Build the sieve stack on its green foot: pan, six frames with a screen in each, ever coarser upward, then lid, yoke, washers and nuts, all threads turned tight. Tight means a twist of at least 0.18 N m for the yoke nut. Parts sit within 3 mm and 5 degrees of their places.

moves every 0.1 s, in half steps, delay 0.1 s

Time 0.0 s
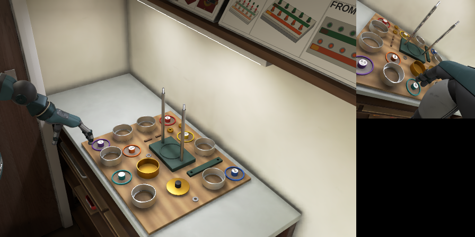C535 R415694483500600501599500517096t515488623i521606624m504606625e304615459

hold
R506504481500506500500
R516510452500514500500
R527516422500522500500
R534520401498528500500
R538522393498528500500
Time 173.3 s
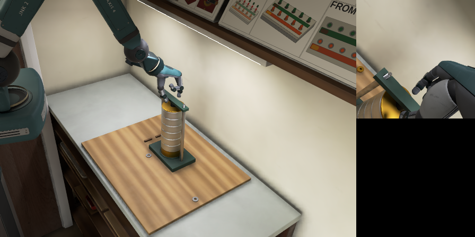C535 R499662511514599492581493558023t515520624i516574626m506543573e426538474

Rm500500501
hold
hold
Rt499499500i499502500
Rt499492501i499509501
Rt499481501i499520501
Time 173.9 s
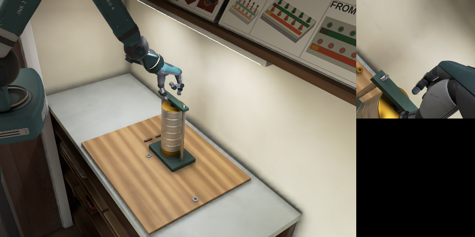C535 R499661511514599492581493558024t515520625i515575626m506543574e426538474

Rt500474499i500524499
Rt501476497i501522497
hold
Rt500492498
hold
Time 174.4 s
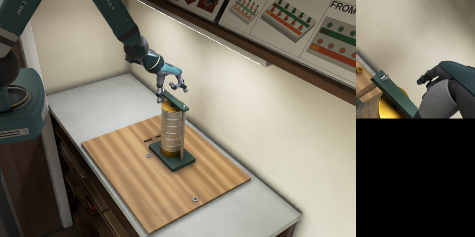C535 R499661511514599492581493558069t515490623i515605624m506543574e426538474

hold
hold
R519502474502510500500t501516502i500489502
R540506447504520502500t501517500
R552514427504526503500t500515498i500487501
R556524415504528503500t500509492i500489493
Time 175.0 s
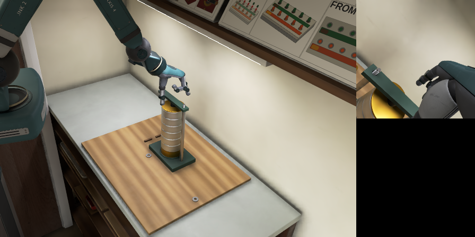C535 R504662504512599493586493550052t516502624i516595626m506543574e429539471

R548542412504528503500t500511485i500490490
R536560415504526503500t500510486i500489483
R529574422504524503500t501511490i501490488
R521584427504522503500t501508495i501490492
R518588431502520504500i500502501
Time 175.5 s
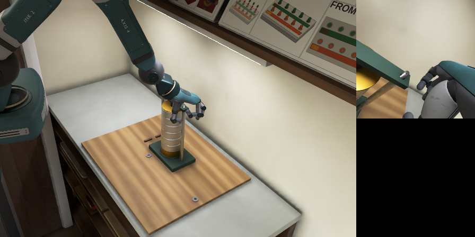C535 R514677484507600495596495528026t516518608i516576609m506543574e444550465

R516592432502518504500t500508498i500499498m500500498
R516592434502518504500t500502500i501496499m500501500
R516592434502518502500i500498498m500500501
R516592436502518502500t500495501i500499500m500500501
R515592438504518502500t500502499i500495499m500500498
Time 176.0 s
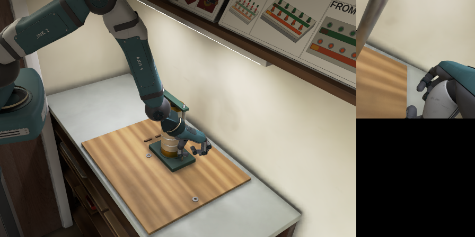C535 R519701467502600497599498511019t517524606i517573607m506544574e459569458

R513590444504516502500t500500499i500498500m500500499
R512588450502514502500t501505499i501495499m500500498
R508574465502510502500t500499501i500501501m500500501
R504556479
R501530490
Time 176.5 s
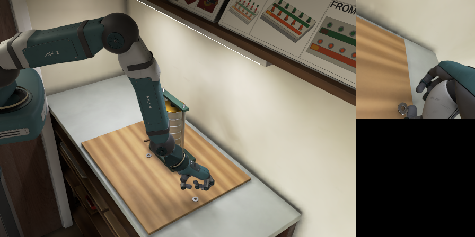C535 R522724455500600500600500498017t517525606i517569607m506544573e467588452

hold
R500500498500500500500
R500498500
R500500500
R500504500
R500512500
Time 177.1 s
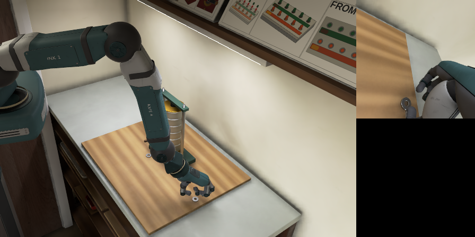C535 R522726454500600500600500498019t517523607i517571608m506544574e467589452

R500520502
R500526502
R498524500
R500516500
R500508500
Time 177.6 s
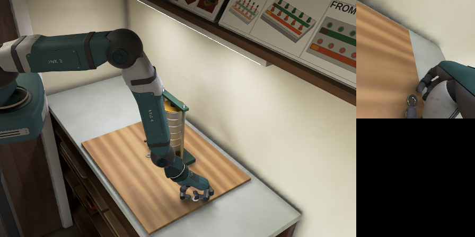C535 R521732454499600500600501498019t517523607i517571608m506544574e468595452

hold
hold
Rt501505500i500495501
hold
R498502500500500500500
Rt500502500i500495500
